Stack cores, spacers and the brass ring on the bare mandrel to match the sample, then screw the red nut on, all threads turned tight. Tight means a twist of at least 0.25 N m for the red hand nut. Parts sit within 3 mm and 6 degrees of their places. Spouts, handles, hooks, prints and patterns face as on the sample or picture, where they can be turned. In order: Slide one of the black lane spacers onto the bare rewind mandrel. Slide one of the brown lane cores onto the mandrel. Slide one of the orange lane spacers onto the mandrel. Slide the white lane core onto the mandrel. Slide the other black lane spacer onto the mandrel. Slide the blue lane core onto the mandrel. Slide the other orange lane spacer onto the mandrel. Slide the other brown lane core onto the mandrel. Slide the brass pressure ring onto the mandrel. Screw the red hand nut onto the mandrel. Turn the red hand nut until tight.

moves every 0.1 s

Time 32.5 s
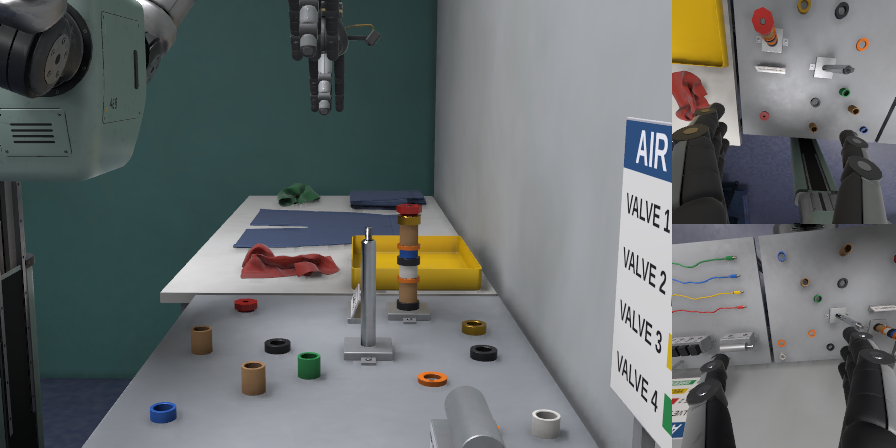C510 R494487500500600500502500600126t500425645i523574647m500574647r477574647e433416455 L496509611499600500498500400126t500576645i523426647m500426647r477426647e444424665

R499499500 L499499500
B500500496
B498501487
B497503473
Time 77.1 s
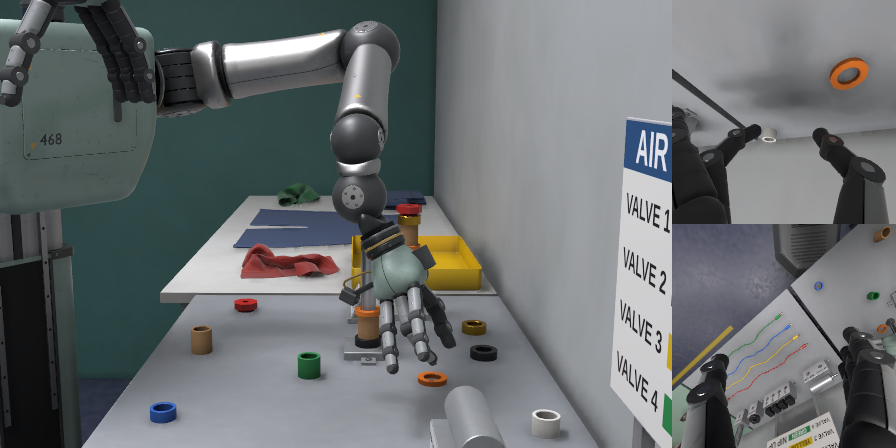C510 R434499460501600500560500580126t500425645i523574647m500574647r477574647e358429459 L537589515545586476545502589058t500543645i523397629m500467646r477399630e514486595

L542501469499515497500t500495500r500498499
L542501468499515497500t500498500m500502500e499509484
L540501468498514497500t500496499i500502502m500508499r500504504
L538502470498513498500t500498500i500500499m500499500r500501501e498519482
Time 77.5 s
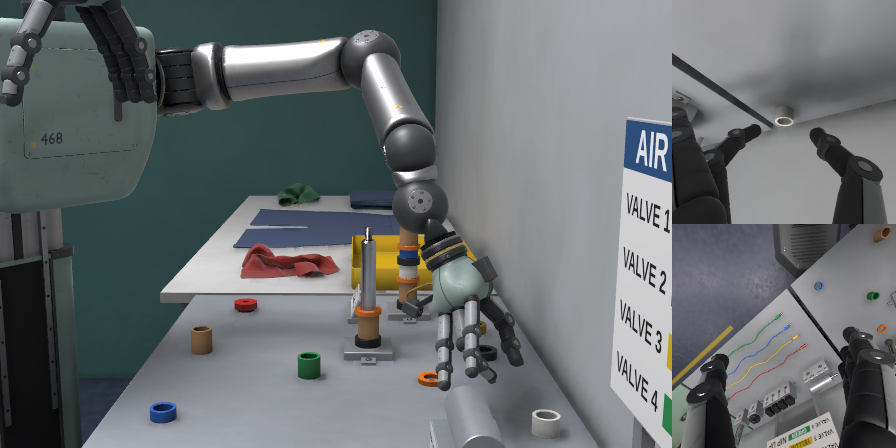C510 R434499460500600500560500580126t500425645i523574647m500574647r477574647e358429459 L556590501542584465563501577054t500539645i523398630m500467646r477397629e514489589

L530509477499511498500e498525483
L521515484499508498500e497523484
L510514493499504499500i500496496e497516487
L502510498i500496496e498509492
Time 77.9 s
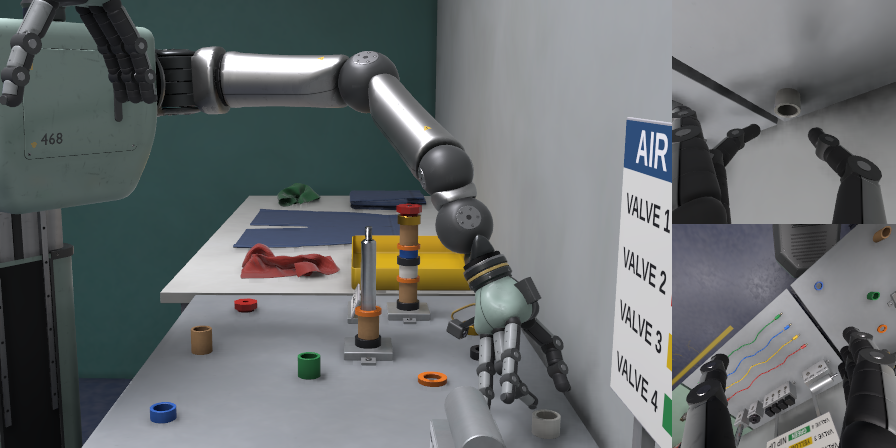C510 R434499460500600500560500580126t500425645i523574647m500574647r477574647e358429459 L566595493539583460572500569055t500538645i523401633m500465647r477398630e513498583

L499505500i500496496
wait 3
Li500496496
hold
hold
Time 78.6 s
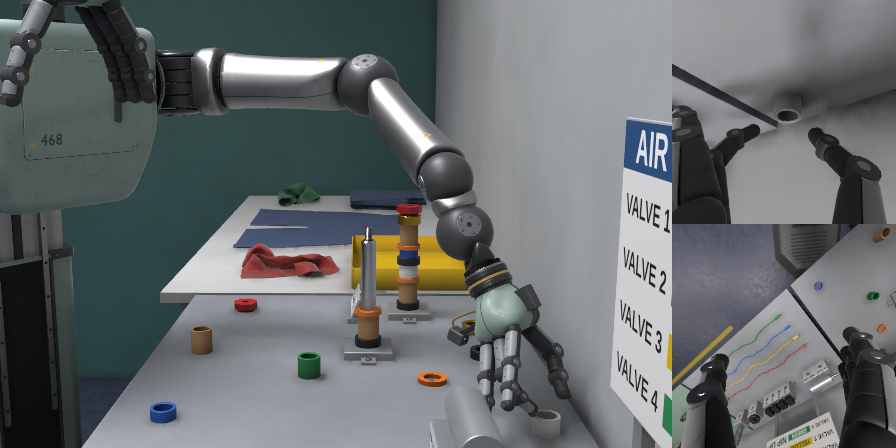C510 R434499460500600500560500580126t500425645i523574647m500574647r477574647e358429459 L566597493539583459572500569056t500538645i523402633m500464647r477398630e513499583

L499503501t500496500m500503500
L500507502t500495500m500505500
L500512503t500495500
L500514502t500495500m500505500
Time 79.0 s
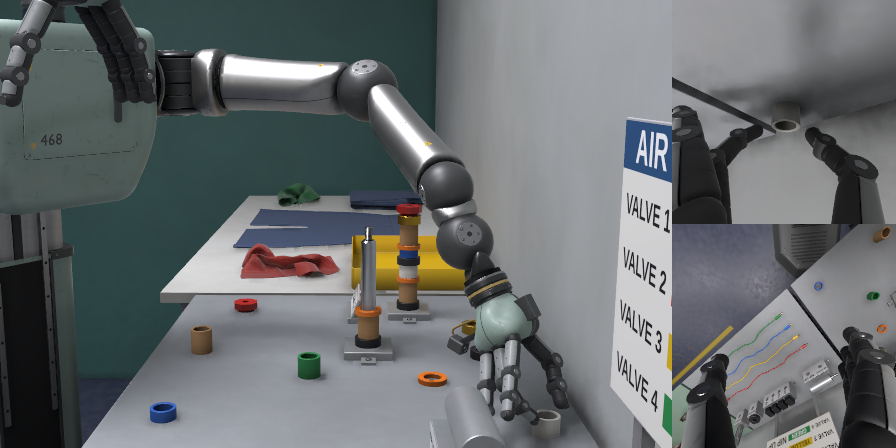C510 R434499460500600500560500580126t500425645i523574647m500574647r477574647e358429459 L567601493539583459572500569048t500534645i523402633m500468647r477398630e513501582

L500511502t500495500m500505500
L499506501t500494500m500505500
L500502501t500494500m500505500
Lt500494500m500505500
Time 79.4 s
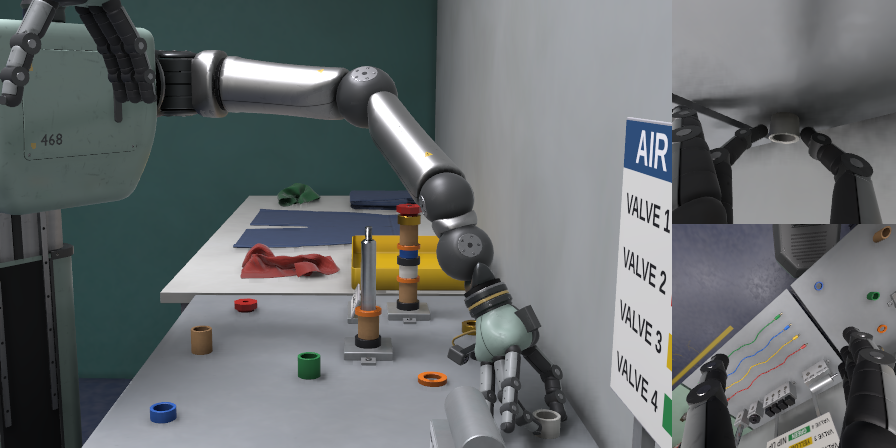C510 R434499460500600500560500580126t500425645i523574647m500574647r477574647e358429459 L567604493539583459572500569037t500529645i523402633m500473647r477398630e512504582

L499499501t500494500m500505500
Lt500494500m500505500
Lt500498499m500502499
Lt500496499i500497497m500507498r500501500
Lt500493497i500499500m500512496r500504503
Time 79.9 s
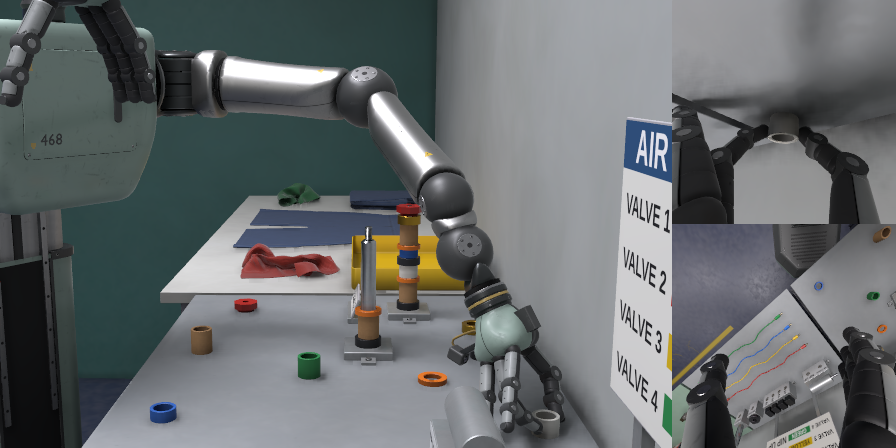C510 R434499460500600500560500580126t500425645i523574647m500574647r477574647e358429459 L567604493539583459572500569031t500525645i523402633m500476647r477398630e512504582

Lt500491497i500503503m500514496r500507506
Li500505504r500507505
Li500506505m500514496r500505504
L499498501i500506505r500504503
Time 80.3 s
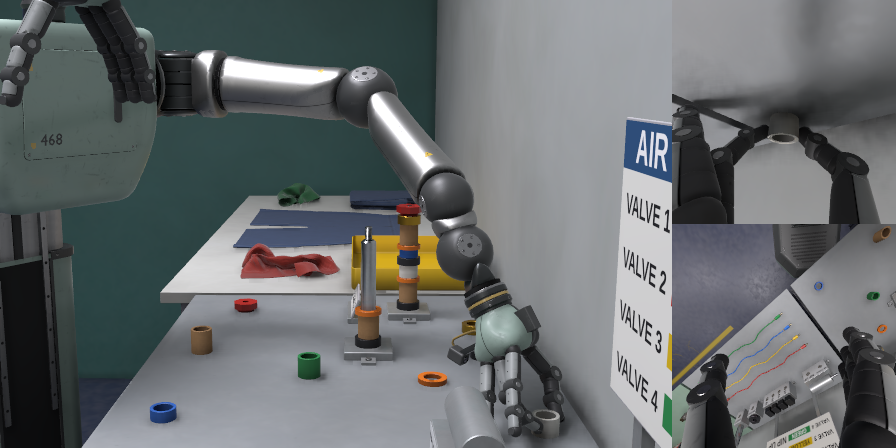C510 R434499460500600500560500580126t500425645i523574647m500574647r477574647e358429459 L567604493539583459572500569029t500524645i523405636m500477646r477407637e512504582

L499495501r500505504
L499492500r500503502
L499486500500502500500
L498480501500505500500
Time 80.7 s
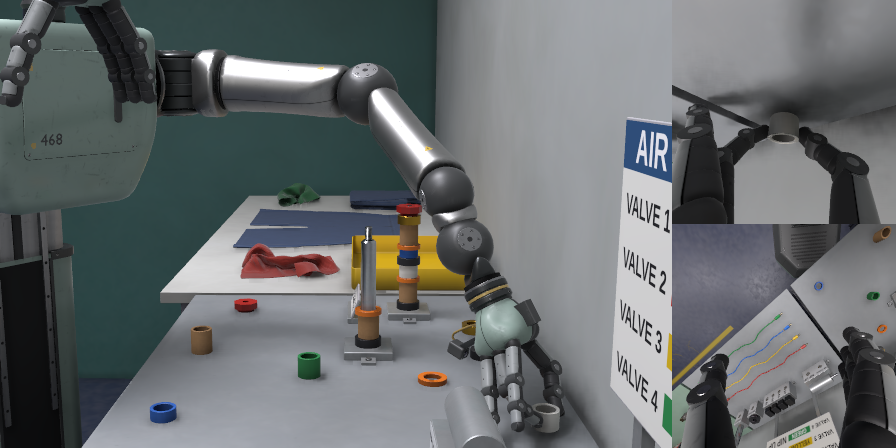C510 R434499460500600500560500580126t500425645i523574647m500574647r477574647e358429459 L567601493538583459573500568029t500524645i523412641m500477646r477412640e513502583

L491471505500508500500i500499499r500501500
L482462509500511500500e505472521
L473460512500513500500r500502501e504469526
L467461513500513500500r500505503e502472529
